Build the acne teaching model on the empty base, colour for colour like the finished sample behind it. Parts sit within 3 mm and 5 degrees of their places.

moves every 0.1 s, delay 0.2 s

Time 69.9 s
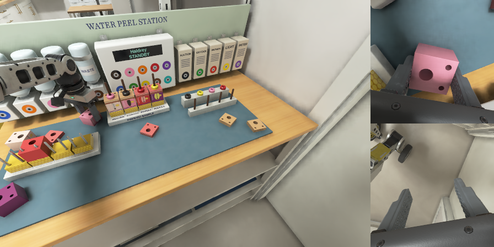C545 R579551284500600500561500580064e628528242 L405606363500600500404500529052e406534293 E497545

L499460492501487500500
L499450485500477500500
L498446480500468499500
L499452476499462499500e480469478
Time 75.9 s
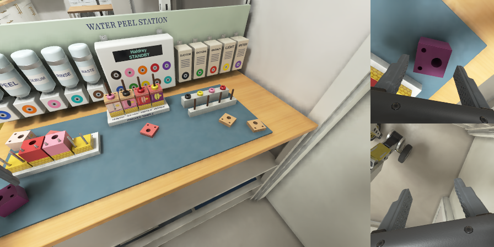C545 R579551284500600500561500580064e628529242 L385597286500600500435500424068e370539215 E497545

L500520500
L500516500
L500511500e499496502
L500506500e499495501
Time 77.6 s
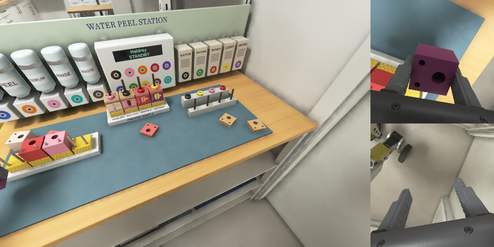C545 R579551284500600500561500580064e628528242 L384585290500600501412500452052e369535220 E497545

L493496518500541500500
L494499518500541500500
L494500518500541500500
L494500519501541500500
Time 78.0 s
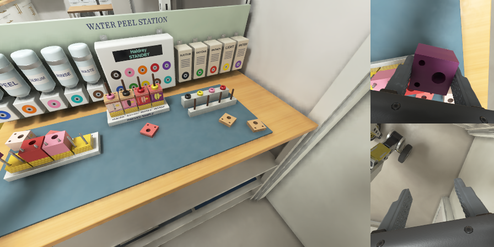C545 R579551284500600500561500580064e628528242 L381577299500600500401501517052e369531230 E497545

L494500518501541500500
L494500518501540501500
Re499500500 L495501516500537501500e502491514
L496503514500532500500
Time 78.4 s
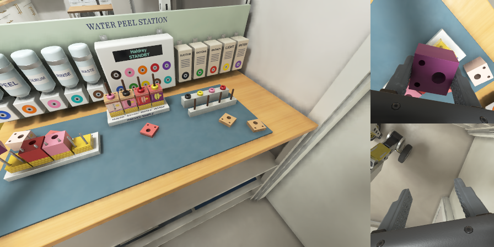C545 R579551284500600500561500580064e628528242 L378577307501600500428501570052e369528236 E497545

L497506509501521500500
L498510504500511500500
L499507501
hold
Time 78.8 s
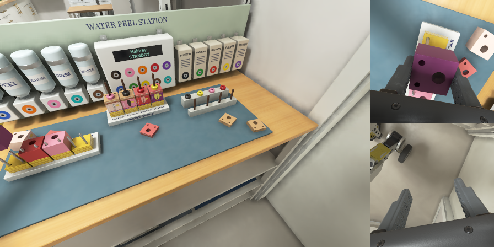C545 R579551284500600500561500580064e628528242 L377579312500600500460500592052e370526240 E497545

hold
L500500500
hold
L500503500
L500505499501500500500
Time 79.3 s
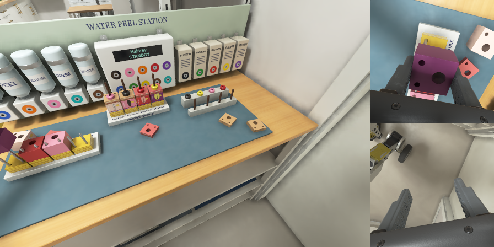C545 R579551284500600500561500580064e628528242 L377580312500600500462500592052e370526240 E497545

L500506499
L500507499
L500510500
L500514500
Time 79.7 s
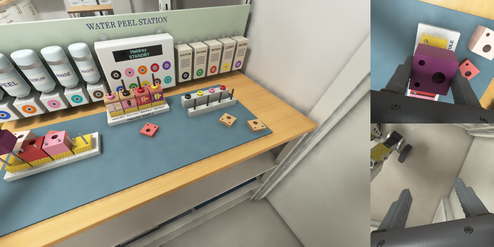C545 R579551284500600500561500580064e628528242 L377582312500600501462499592052e370527240 E497545

L500520500
L500524500
L500522500
L500516500
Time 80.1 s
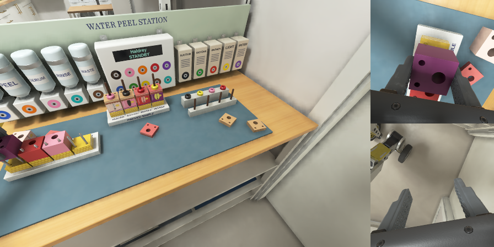C545 R579551284500600500561500580064e628528242 L377590312500600500462500592052e370528240 E497545

L500508500
hold
hold
L500501500500500500512
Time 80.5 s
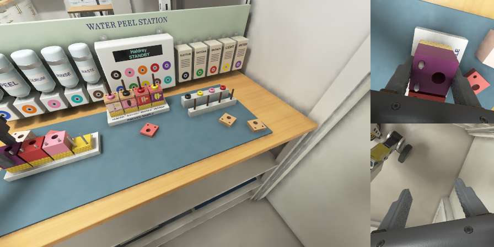C545 R579551284500600500561500580064e628528242 L377595312500600500462499592052e370529241 E497545

L500499500
L500490500
L500478500
L500468500500499500500
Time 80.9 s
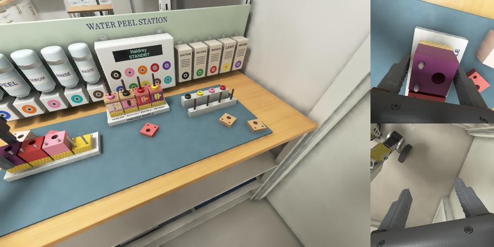C545 R579551284500600500561500580064e628528242 L377594312500600500462500592064e370529240 E497545

L499465502500497500500
L495475506499489500500
L491489511499481500504
L486498517500472500500e504491517
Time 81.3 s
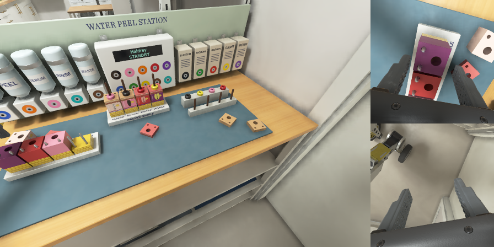C545 R579551284500600500561500580064e628528242 L376581313500600500455500589064e370527241 E497545

L483500520500465500500
L482499522501462500500
L483502521500462500500
L482509522500462500500
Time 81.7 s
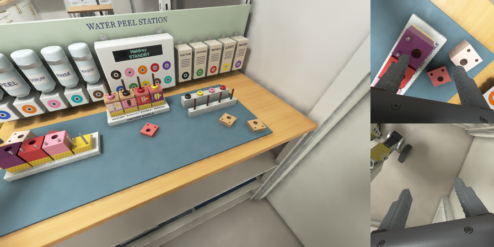C545 R579551284500600500561500580064e628528242 L370580319500600500424500565068e371524246 E497545

L482517522500463500500
L483527520500464500500
L484533519500466501500e512507525
L488529514500474501500e510508522
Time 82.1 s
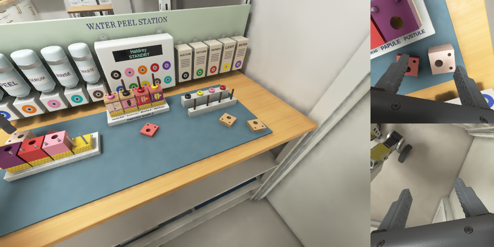C545 R579551284500600500561500580064e628528242 L362587330501600500400501508068e376525260 E497545

L492518510501484501500e507505515
L496509504501492500500e503503506
hold
hold
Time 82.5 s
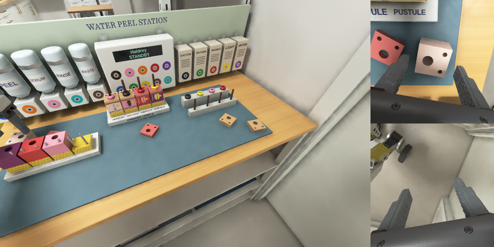C545 R579551284500600500561500580064e628529242 L358596334500600500402500481068e379527266 E497545

hold
L500511500
L500523501
L500526501
L500520501
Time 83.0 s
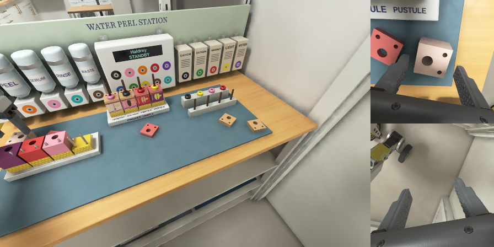C545 R579551284500600500561500580064e628529242 L358599334500600500402500480068e379529267 E497545

L500511499
L500504499500500500476
hold
hold
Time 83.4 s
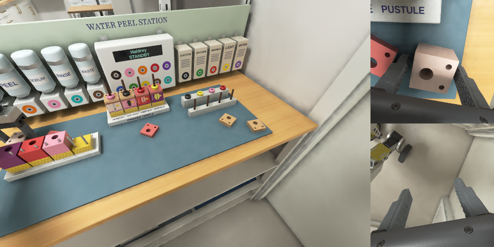C545 R579551284500600500561500580064e628529242 L358606334500600500402500481068e380532268 E497545

hold
L500498500
L501489500500499500500
L504478500500496500490
L513464499500489500500
